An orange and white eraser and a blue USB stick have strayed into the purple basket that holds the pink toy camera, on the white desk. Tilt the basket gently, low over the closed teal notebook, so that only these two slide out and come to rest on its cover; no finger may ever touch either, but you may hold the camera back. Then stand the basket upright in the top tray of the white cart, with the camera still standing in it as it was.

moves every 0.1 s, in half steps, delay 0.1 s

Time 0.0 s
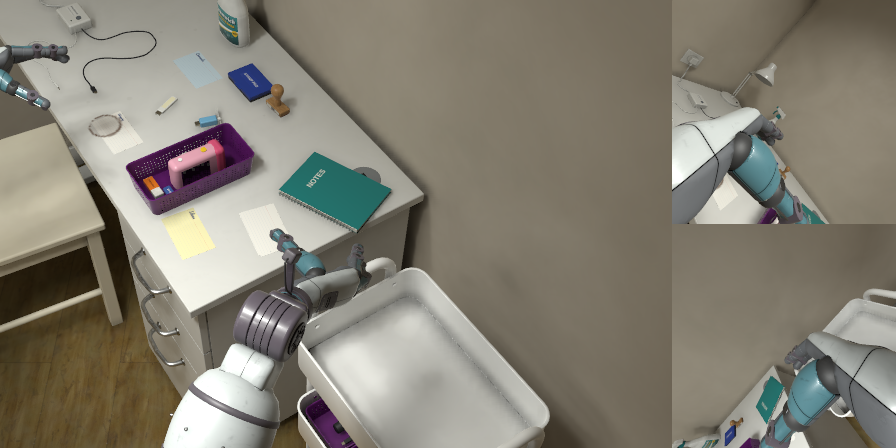C550 R505794481478531593591542507119t521486652i530630654m506630655e437823344 L369808599598518495493507400119t521513652i530370654m506370654e231827501

hold
R490494499505494510500t500503501i500497501m500496500
R473486501513488525500t500504501i500495501m500495500 L501500498500498500500
R460478500519480540500t500505501m500495500
R449474501522476548500t500504501i500496500m500495500e495508509 L503498497500496500500
R444468504521474555500t500505501i500498500m500499500e494512519 L504496498500494500500
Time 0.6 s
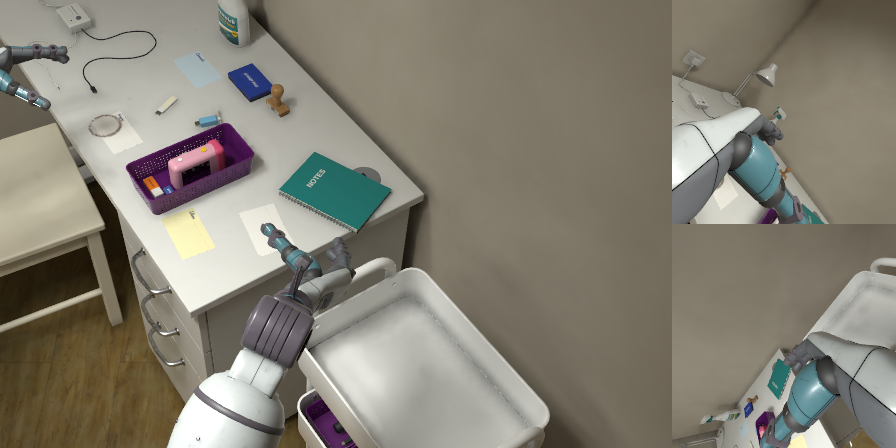C550 R496789482462512592575561524112t522492653i530624655m506624654e437824344 L369808599598518496495507400119t521513652i530370654m506370654e233829499

R441468507518474558500t500514503i500492502m500496501e498514527 L505498497500492500500
R441464510516474561500t500502500i500499500m500499500 L505498497500492500500
R440464512512474563500t500507501i500495501m500496500 L505498497500490500500
R439460513510474562500t500511501i500492501m500495500 L505494497500490500500
R439464516507476562500t500497500i500501500m500499500 L507496495500490500500
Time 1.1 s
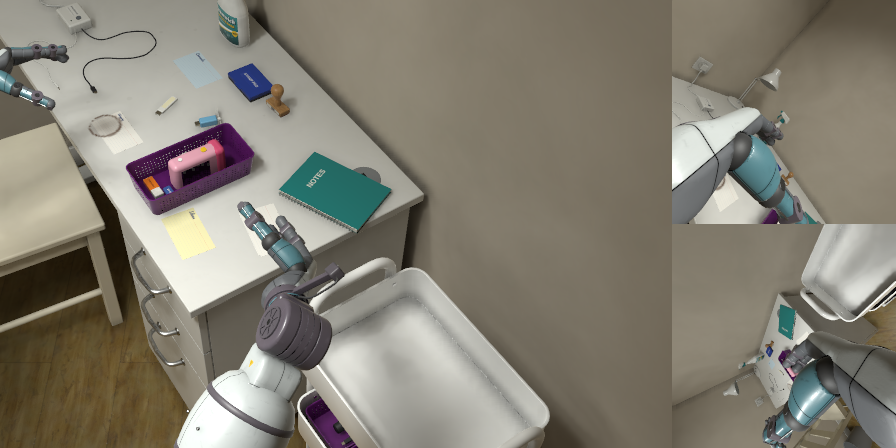C550 R481778483447477582531584544099t521500655i530618656m506621655e436827350 L371807598598518503502507400119t521513652i530370654m506370654e242837492

R439464516505474562500t500491498i500506499m500503500 L507498495500490500500
R439462516502472562500i500508498 L507496495500490500500
R440462514497472561500e496514541 L505496497500492500500
R441464513495470561500 L505498497500492500500
R443464514493468560500 L504498495500492500500
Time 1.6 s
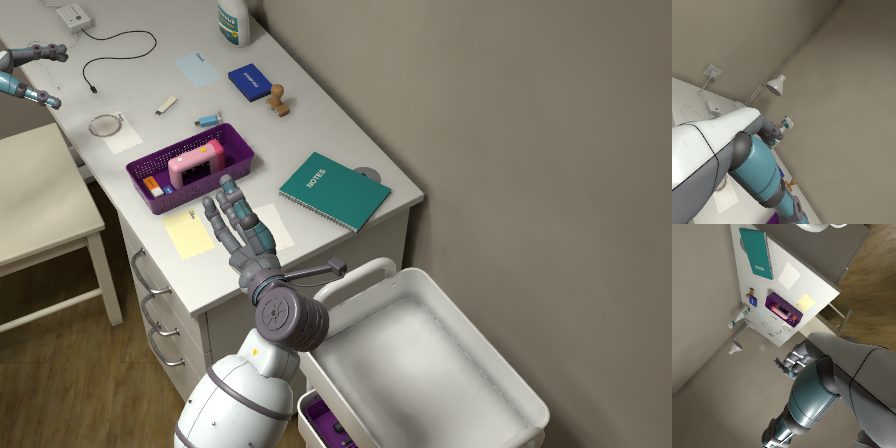C550 R464766487453444569466583544108t521494653i530622655m506622655e435831361 L372807597598518512511507401119t521513652i530370654m506370654e257846482

R443464514492466559500 L504496495500494500500
R444464513490466557500 L504498498500496500500
R444464513489466556500 L503500500
R446464511487464555500 L500500500500498500500
R446464511487462555500
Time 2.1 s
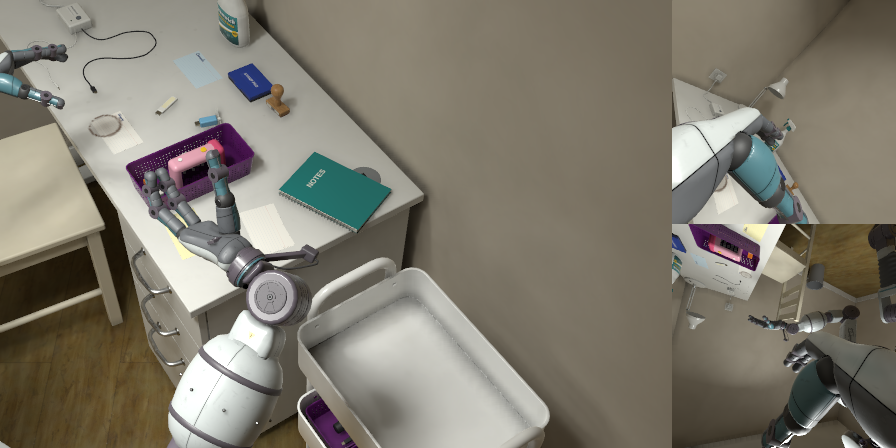C550 R450756490468430563418555519108t521494653i530622654m506622655e433834369 L373806597597518516515507401119t521513652i530370654m506370654e263849479

R447466510487462555500
R447466510486462554500
R450466509486462554500 L500500500
R450466509486462554500
R450472515484464552500
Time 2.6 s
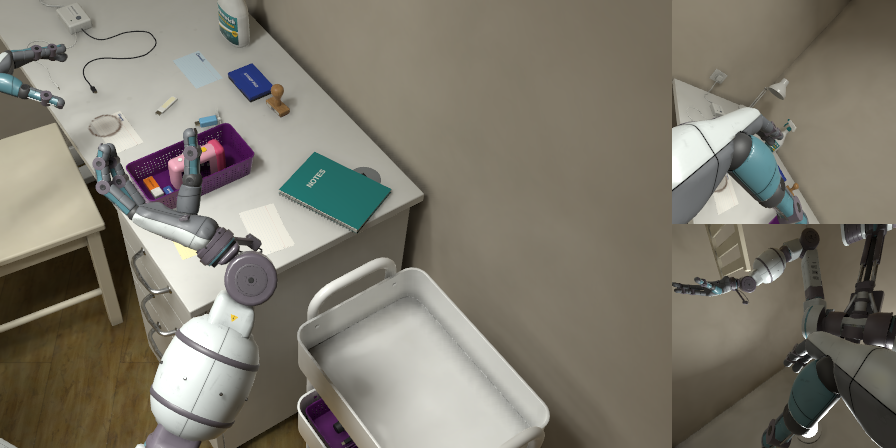C550 R437746492482426565402508483108t521494653i530622654m506622655e428839376 L373806597597518516515507401119t521513652i530370654m506370654e263849479

R449476519481466552500
R451484529476472553500
R452490538470476553500
R456504551464482551500
R459518565457490547500
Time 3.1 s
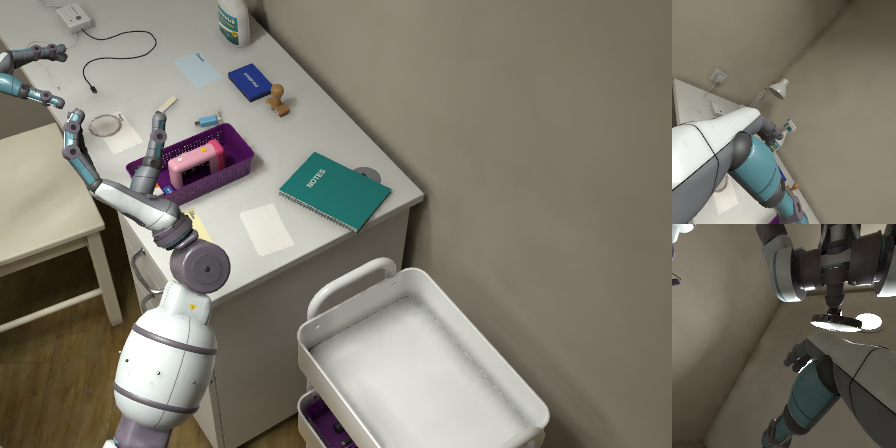C550 R427742500496437577415461464108t521494653i530622654m506622655e420843378 L373806597597518516515507401119t521513652i530370654m506370654e263849479

R467532578452500538500
R475544587447508528500
R484554592446514517500
R491562593445516508500
R498560582451518502500
